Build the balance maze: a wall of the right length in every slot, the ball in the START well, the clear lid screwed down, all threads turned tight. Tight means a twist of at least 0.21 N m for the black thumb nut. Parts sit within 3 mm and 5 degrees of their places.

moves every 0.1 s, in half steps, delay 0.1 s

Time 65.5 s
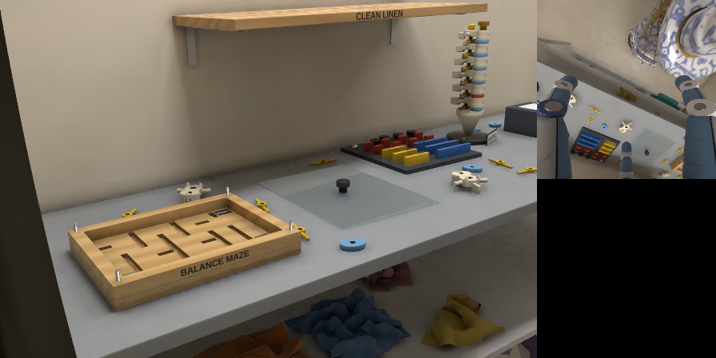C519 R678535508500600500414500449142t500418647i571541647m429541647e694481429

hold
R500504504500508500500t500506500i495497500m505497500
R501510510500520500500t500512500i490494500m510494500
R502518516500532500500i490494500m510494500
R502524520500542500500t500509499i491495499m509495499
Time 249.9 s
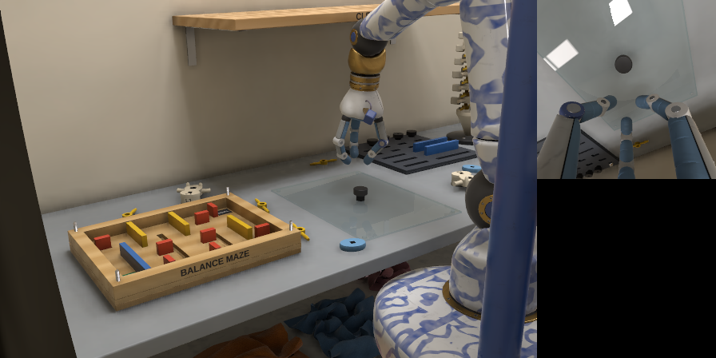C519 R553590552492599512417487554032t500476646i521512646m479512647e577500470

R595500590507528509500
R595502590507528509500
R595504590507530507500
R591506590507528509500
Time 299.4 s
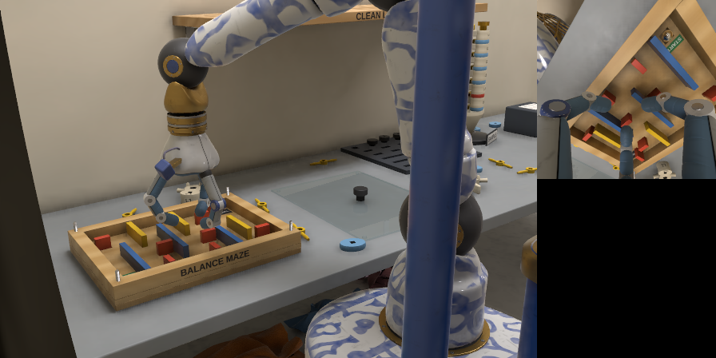C519 R473592468499600499430500572045t500469633i527515633m474515633e545500441

R594504586502510498500
R594504586502510498500
R594506586502508498500
R594506588502508498500
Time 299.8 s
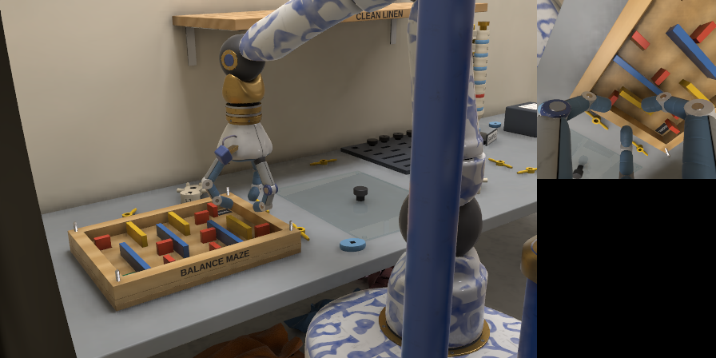C519 R496593489499600499436500577045t500469633i527515633m474515633e554499441

R594506588502510498500
R594506586502510498500
R594508586502510498500
R594508588502510498500
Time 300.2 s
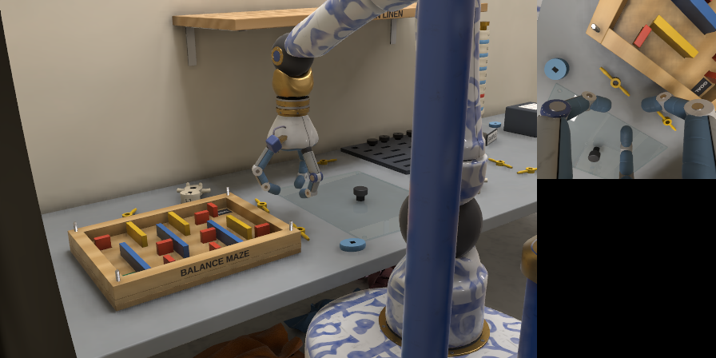C519 R514594505499600499441500581045t500469633i527515633m474515633e556499443

R594510586502510498500
R590514582502508498500
R583516577502508498500
R572518566502506498500
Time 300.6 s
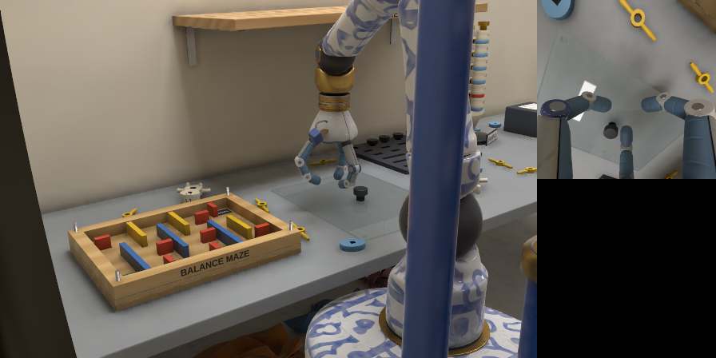C519 R534597522499600499447500585045t500469633i527515633m474515633e550500451

R563518555502506498500e466512542
R549516545502506498500
R534512534
R520508518
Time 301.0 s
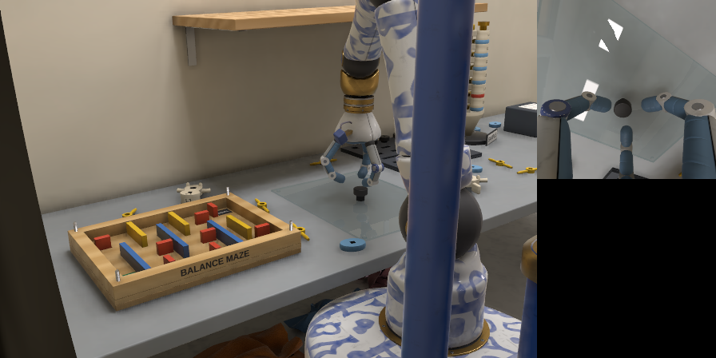C519 R545601532499600499450500587045t500469633i527515633m474515633e545502459

hold
hold
hold
R500512498
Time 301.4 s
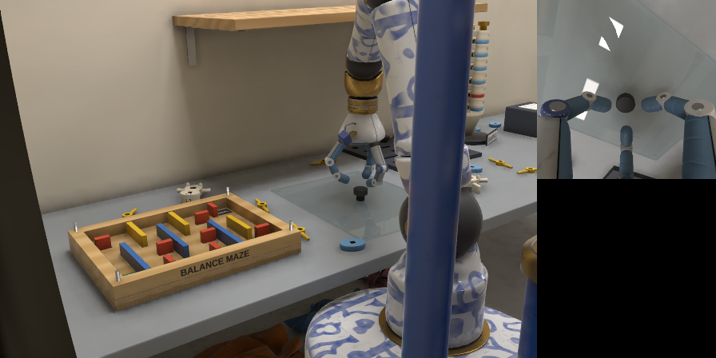C519 R546601533500600500450500587045t500469633i527515633m474515633e544503460

R498526496500502498500t500501500i497499500m503498500
R498528498t500503500i495497500m505497500
R500524498
R502514498t500506500i495497500m505497500
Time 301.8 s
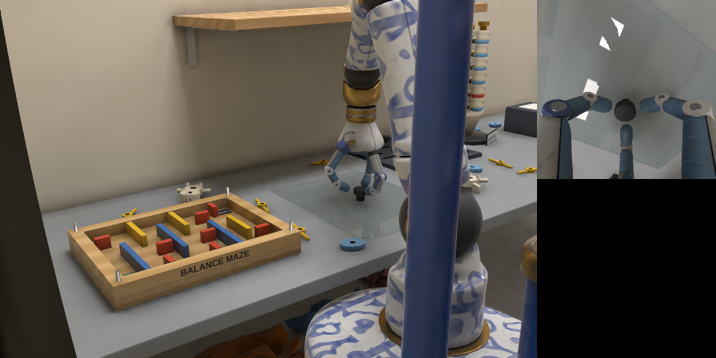C519 R546607532501600500451501587037t500472633i523513633m478513633e543504462

R500504500t500505500i495497500m505497500
Rt500505500i495497500m505497500
Rt500503500i495497500m505497500
Rt500503500i495497500m501500500
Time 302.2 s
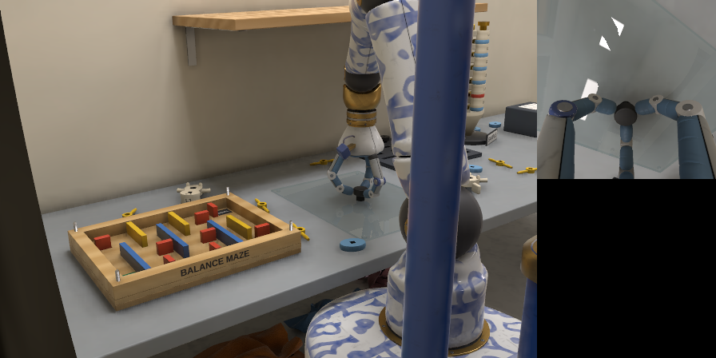C519 R546607532500600500451500587026t500477633i517510634m482510634e542504462

Rt500499500i499500499m502499499
Rt500504497i493496495m508495495
Rt500508494i488493490m514492490
Ri487493491m514492490
Rm513493491
R500496500
R500480500
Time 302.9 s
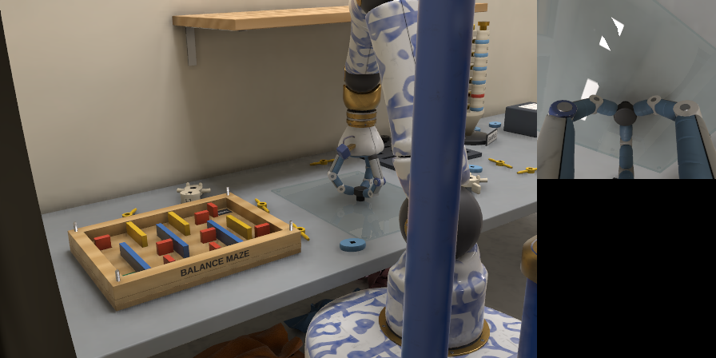C519 R546607532500600500451501587024t500478632i517509632m483509633e542504462

R500460500
R500440500
R494428497500496500500t500509495i486493490m514492490
R476430485500486500500t500510494i484492489m516492489
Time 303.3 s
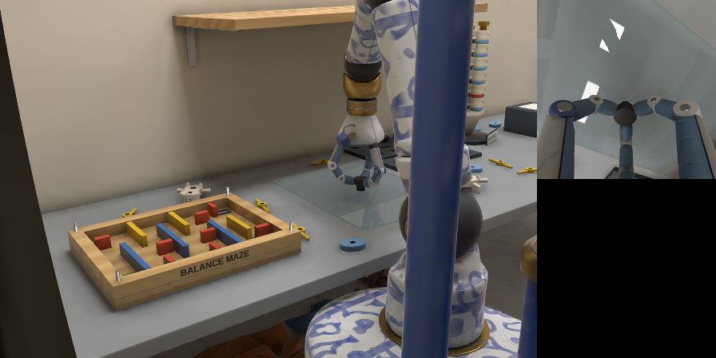C519 R545598532500600500450500587024t500478632i517509632m483509633e546502457

R456442471500476502500t500512493i483491487m518491487
R443460460500470502500
R437476457498466500500
R435486457498464500500
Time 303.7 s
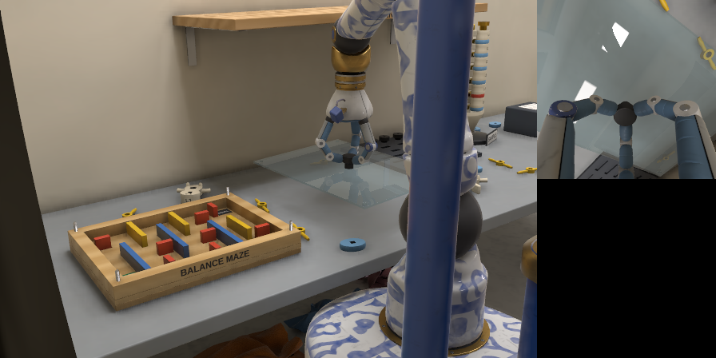C519 R535587525500600500435499576023t500478632i517509632m484509632e552499449

R435490457500464500500
R437492457500464500500
R437494457498464500500
R435496457498466500500
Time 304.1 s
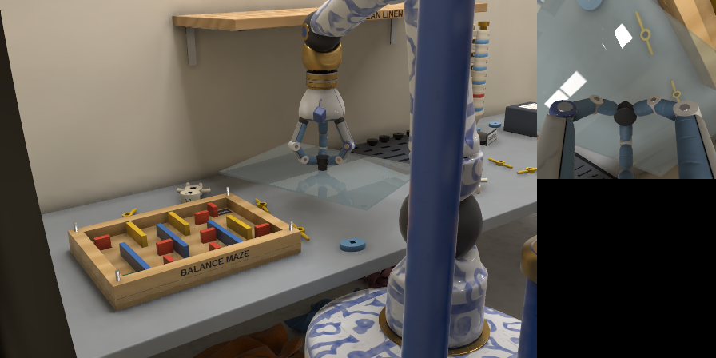C519 R521585516500600500416500555023t500478632i517509632m484509632e554499445

R435496457500466500500
R437496457500464502500
R437498457498464502500
R437498457498466500500
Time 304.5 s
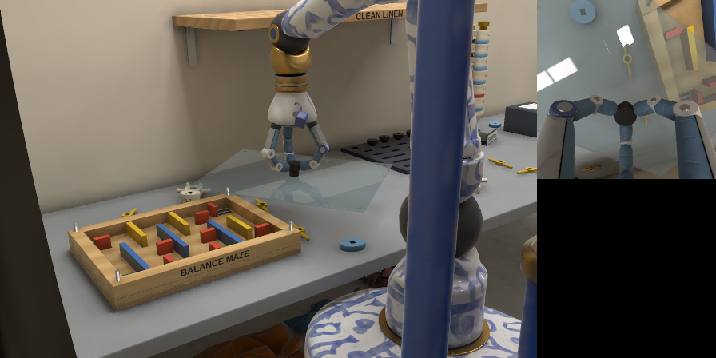C519 R505585505500600500404500527023t500478632i517509632m484509632e553499444

R435498457500466500500
R435498457500464502500
R437498457498464502500
R437498459500466500500
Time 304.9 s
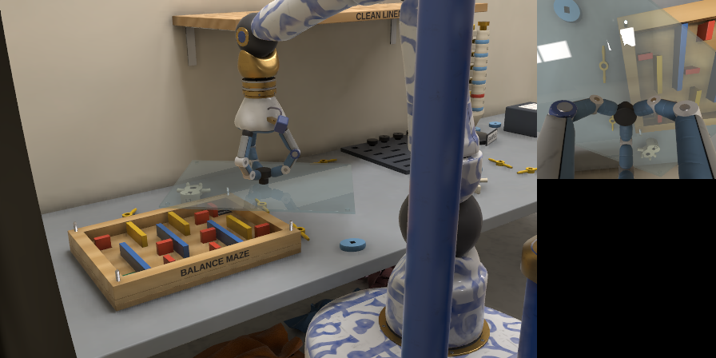C519 R490585496500600500400500501023t500478632i517509632m484509632e548499444

R437498459500466500500
R437500457500464500500
R437500457500464502500
R437500459498466502500
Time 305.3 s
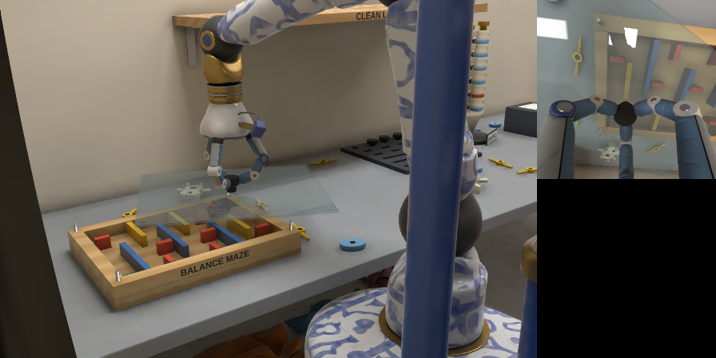C519 R476586487501600501404501474023t500478632i517509632m484509632e542500445

R441500460498468500500
R448500464500470500500
R456500469500474502500
R465500476500480502500e475506493
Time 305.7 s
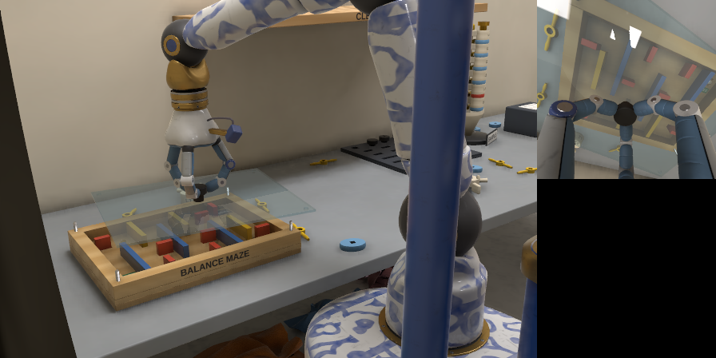C519 R465586479501600500411501454023t500478632i517509632m484509632e535502445

R472500483500486500500e479506492
R485498490500492500500
hold
hold
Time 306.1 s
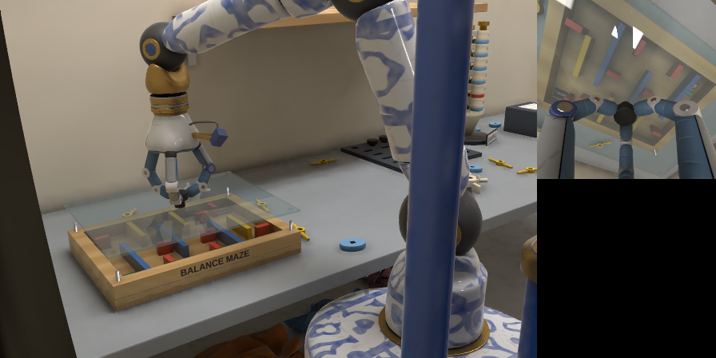C519 R460587476501600500416501446023t500478632i517509632m484509632e532503444

hold
R500498500
R500502500
R500506500
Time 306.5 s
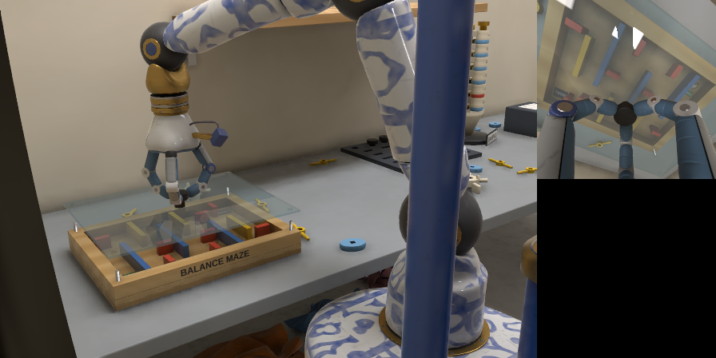C519 R460587476501600500415501447023t500478632i517509632m484509632e532503444

R500508500
R502508500500500498500
R502508500
R500508500500500498500
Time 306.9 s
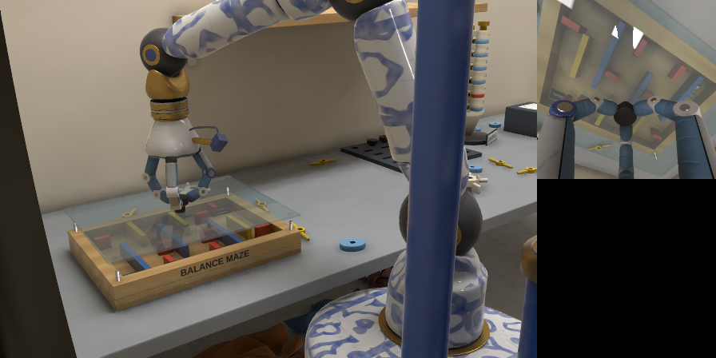C519 R460589476502600500416502447023t500478632i517509632m484509632e531503444

R500508500
R500508500500500498500
R500508500
R500508500
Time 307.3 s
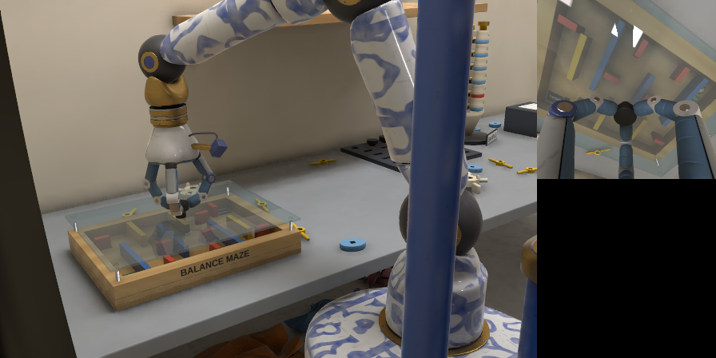C519 R460592476503600500416503446023t500478632i517509632m484509632e529504445

R500508500
R500508500
R500510500
R502508500
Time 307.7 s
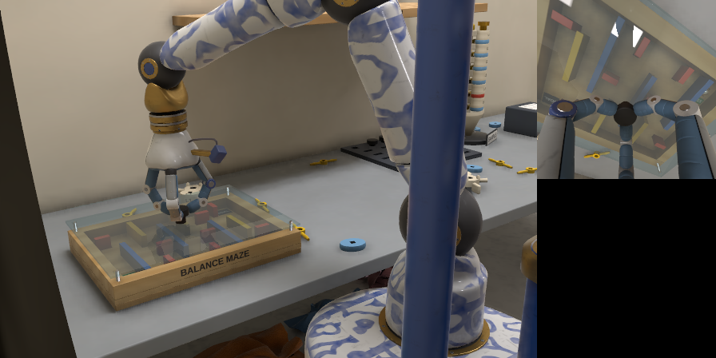C519 R460595476503600500416503446023t500478632i517509632m484509632e528504445

R502508500
R500508502
R500506502
R500504500
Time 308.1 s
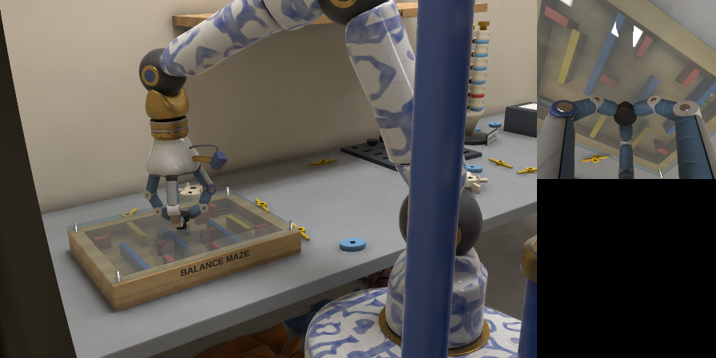C519 R460597476503600500416503446023t500478632i517509632m484509632e528505445

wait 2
R500502500t500508495i488492492m513494492
Rt500502499i496498498m504498498
Rt500499500i501500500m499500500
Rt500498500i501501500m499501500
Rt500498500i502501500m499501500
R500500500t500498500i502502500m498501500
R500498500t500494501i506504500m493504500
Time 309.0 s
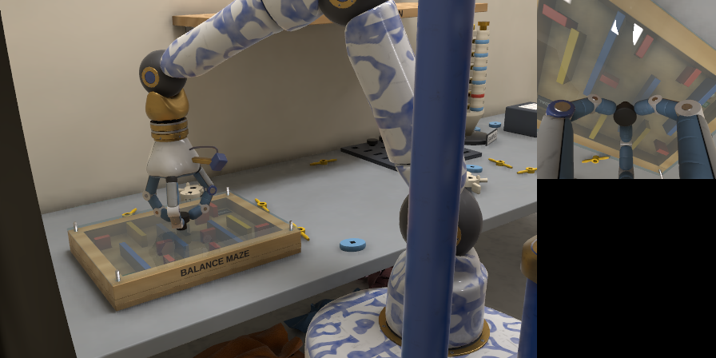C519 R460597476503600500416503446029t500475632i519510632m481510633e527505445

R500494500t500494500i507505500m491506500
R500478500t500496500m494504500
R502462502500502500500t500499500i503502500
R514450519502516502500
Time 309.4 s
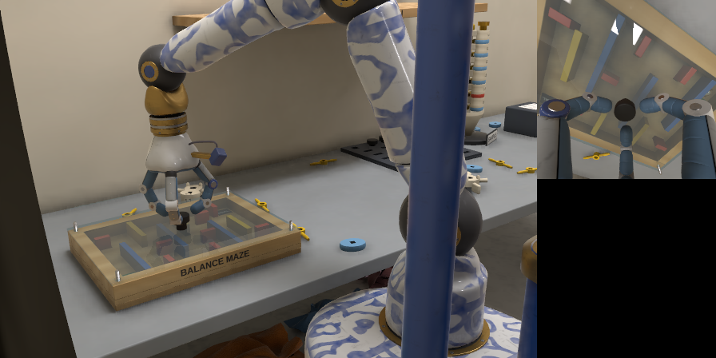C519 R460592476503600500415502447043t500470632i525514633m474515633e529504445

R526448537504534504500
R541468562507554507500m501500500
R553494579509572511500
R560510588510580513500
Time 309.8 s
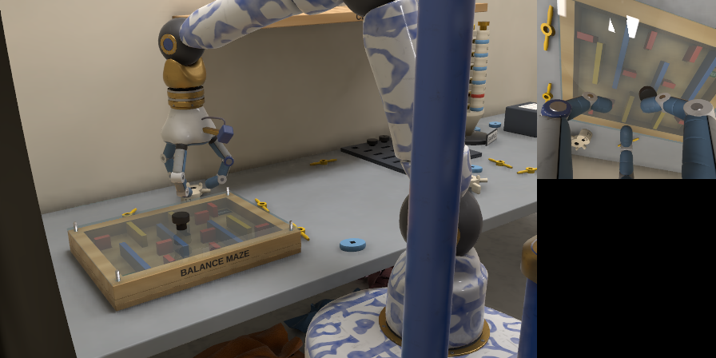C519 R469586489498600505401499484042t500471632i525515633m475515633e537501445

R560518590510580515500
R560520590510578517500
R560522588508578519500
R558522588506578521500
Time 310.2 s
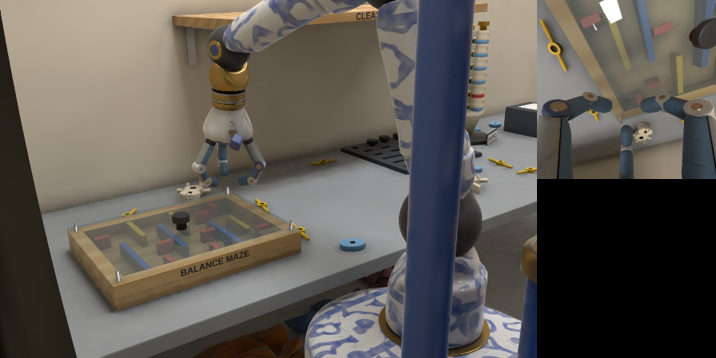C519 R482590509491599514411485543042t500471632i525515633m475515633e542500446

R554522586504574522500
R547520581502566518500
R542518572498558514500
R533514563495550513500
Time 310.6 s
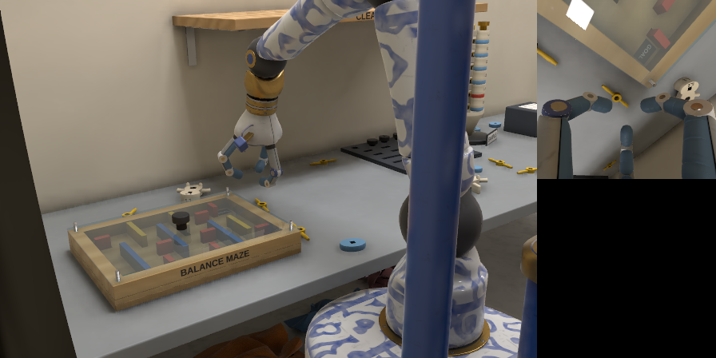C519 R493595527486597521446475581042t500471632i525515633m475515633e541501451

R526510551497540508500
R515506528498522504500
R505502509
hold
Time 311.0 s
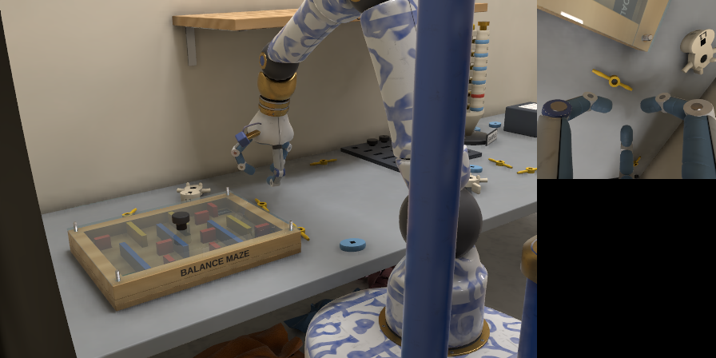C519 R496596534486597521464475590042t500471632i525515633m475515633e538503454

hold
hold
B500498500
B500492500
B500486500
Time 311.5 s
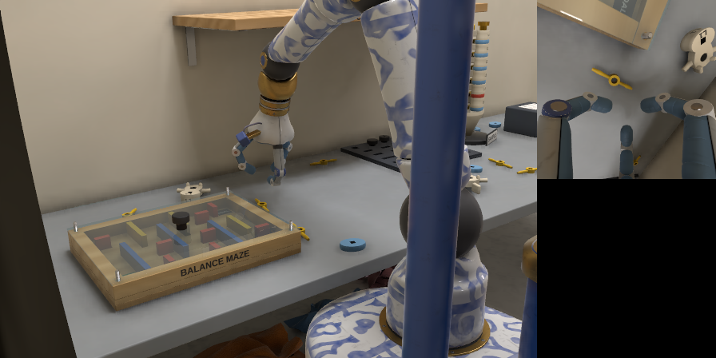C519 R497596535486597522463475590042t500471632i525515633m475515633e539503455

B500481500
B500476500
B500470500
B500465500
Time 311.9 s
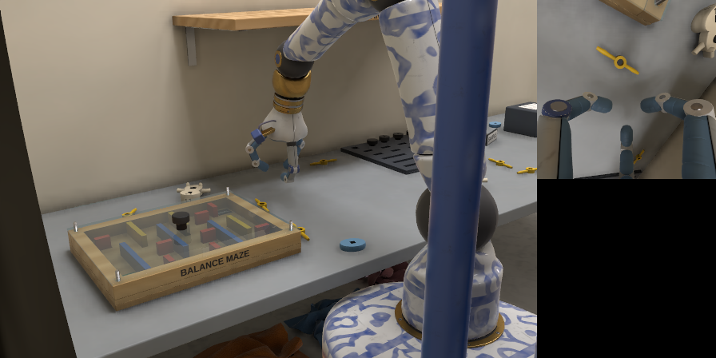C519 R506596540486597522463475590042t500471632i525515633m475515633e548502460

B500460500
B500456500
B500452500
B500448500
